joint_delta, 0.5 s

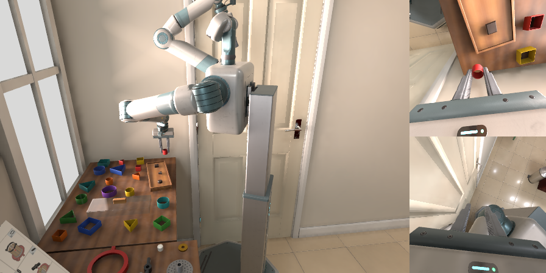R joints 114 -14 12 126 14 97 -16, 107 -317 735, -32 -26 -91, -63 77 0, 41. L joints 77 -6 -111 83 -111 57 -148, 526 -205 84, 11 -22 -97, 91 42 1, 32. Torso joints 918. Base. Camera -245 1166 807, 31 -87 -38, -94 -33 -2

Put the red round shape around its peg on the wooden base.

L513637482737379559752497 B500500500
